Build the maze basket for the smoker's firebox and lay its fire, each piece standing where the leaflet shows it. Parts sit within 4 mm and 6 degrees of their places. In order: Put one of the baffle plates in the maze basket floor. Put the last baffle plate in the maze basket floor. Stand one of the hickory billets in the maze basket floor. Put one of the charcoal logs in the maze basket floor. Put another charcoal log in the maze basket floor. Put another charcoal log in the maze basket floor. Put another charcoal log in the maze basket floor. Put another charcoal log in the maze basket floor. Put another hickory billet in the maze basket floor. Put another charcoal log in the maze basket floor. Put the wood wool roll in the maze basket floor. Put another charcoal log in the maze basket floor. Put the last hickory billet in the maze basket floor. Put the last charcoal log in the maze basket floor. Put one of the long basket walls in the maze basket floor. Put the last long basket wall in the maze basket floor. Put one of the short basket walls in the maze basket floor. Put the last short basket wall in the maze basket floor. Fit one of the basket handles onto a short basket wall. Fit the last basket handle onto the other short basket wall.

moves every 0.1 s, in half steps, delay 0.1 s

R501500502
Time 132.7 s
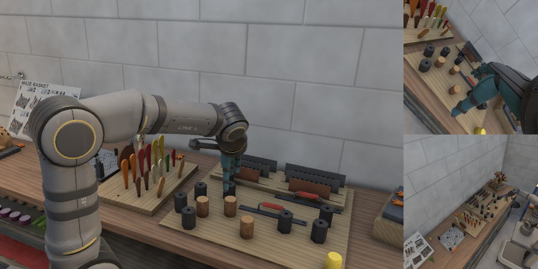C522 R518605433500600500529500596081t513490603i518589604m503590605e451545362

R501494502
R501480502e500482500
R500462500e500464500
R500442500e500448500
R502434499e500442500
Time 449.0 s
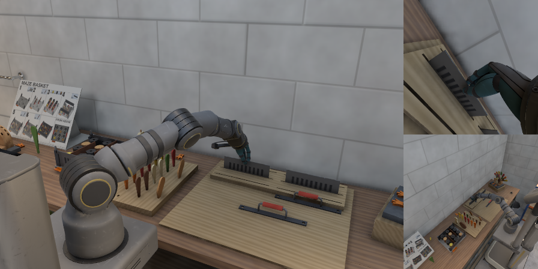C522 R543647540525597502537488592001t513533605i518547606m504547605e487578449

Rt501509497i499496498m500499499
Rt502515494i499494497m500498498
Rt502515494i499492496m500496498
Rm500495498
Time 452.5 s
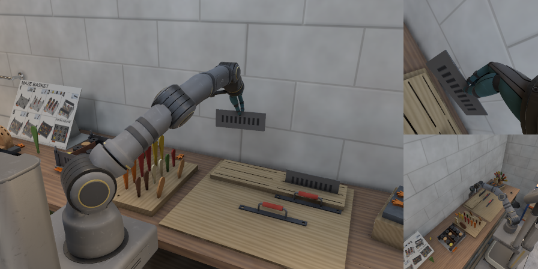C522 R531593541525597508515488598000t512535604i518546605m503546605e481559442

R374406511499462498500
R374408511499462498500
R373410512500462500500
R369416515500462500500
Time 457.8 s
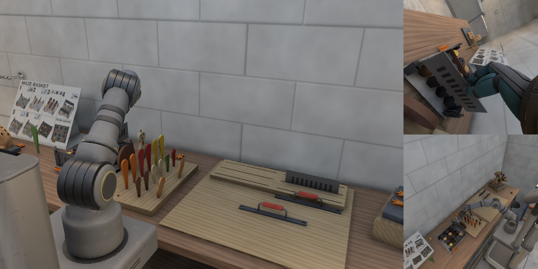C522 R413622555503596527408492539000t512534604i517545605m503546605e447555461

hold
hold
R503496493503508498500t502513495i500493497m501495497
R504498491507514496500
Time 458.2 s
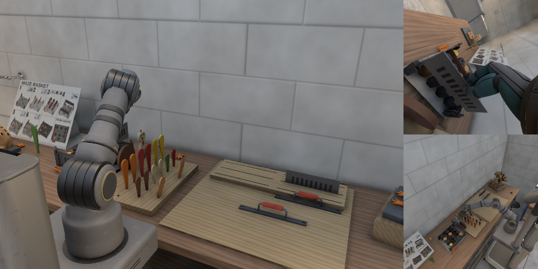C522 R413622555503596527408492539000t512534604i517545605m503546605e447555461

R504506491507514496500
R502516492505510497500
R502528496503506498500
R501538497e498508508
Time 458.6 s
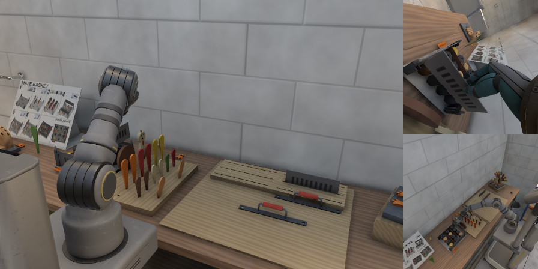C522 R413623554507595529411493545000t512534604i518545605m504546604e447552459

R500536496e498508508
R500526496500500500500
R502518499495500503500
R505514504492500505500
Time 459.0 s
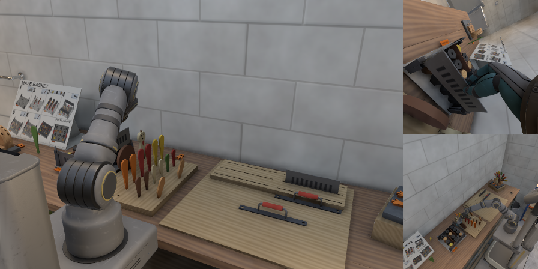C522 R413629554508595530411493545000t512534604i518545605m504546605e447554460

R506510506492500505500
hold
hold
R502496499498500501500
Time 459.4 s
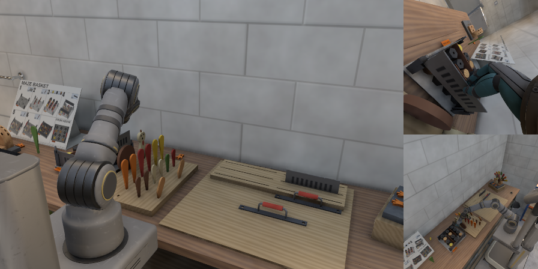C522 R413630555506596526411493546000t512534604i518545605m504546604e447556462

hold
hold
hold
R500506500499500498500
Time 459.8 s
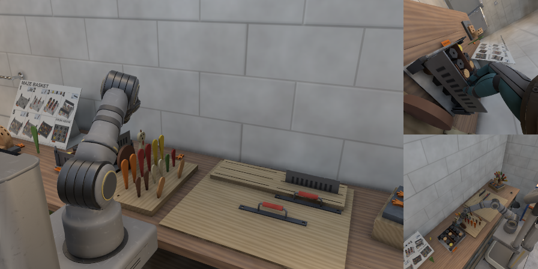C522 R413630555505597525411493546000t512534604i518545605m504546604e447556462

R500514500
R500514500
hold
R502502499
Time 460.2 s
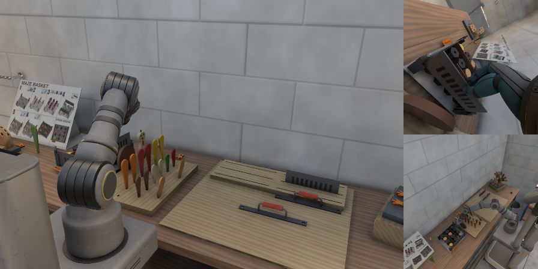C522 R413632555506597525411494546000t512534604i518545605m504546604e446557462

hold
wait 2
R502508499498500501500
R502522499
R502538499
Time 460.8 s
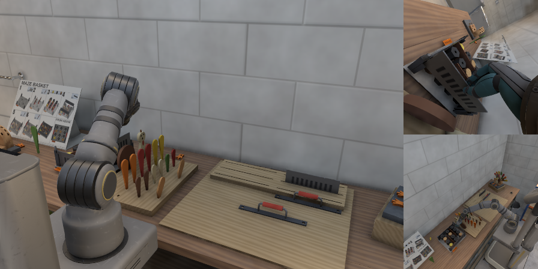C522 R413633555506597524411494546000t512534604i518545605m504546604e446558463

R502550499
R502554499
R502552499
R501544497
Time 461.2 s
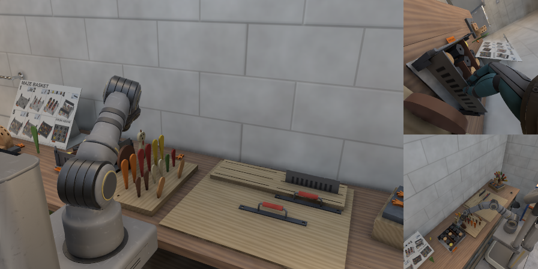C522 R413641555506597524411494546000t512534604i518545605m504546604e448562465

R502534499t501510496i499495498m500496498
Rt500503499i500498499m500499499
R502508499t500499500i500501500m500501500
Rt500499500i500501500m500501500
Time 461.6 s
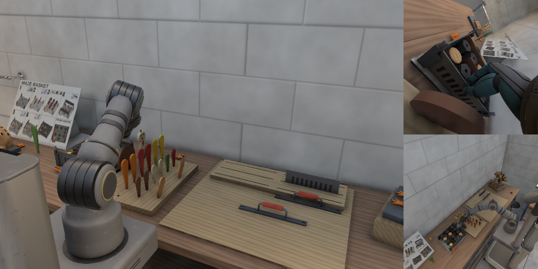C522 R413646555506597524411494546000t512534604i518546605m504546604e448564467

Rt500498500i500502500m500502500
Rt500498500i500502500m500503500
Rt500493500i500505500m500505500
Rt500494500
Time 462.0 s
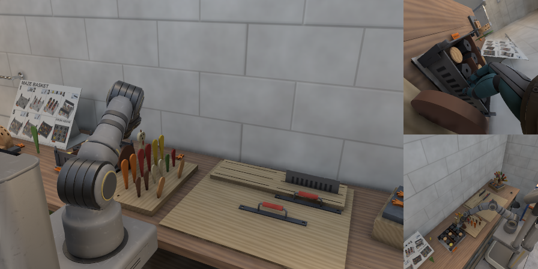C522 R413646555506597524411494546006t512530605i518549605m504550605e448564467

hold
Rm500501501
hold
Rt501500500i500501500
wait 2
R502476499
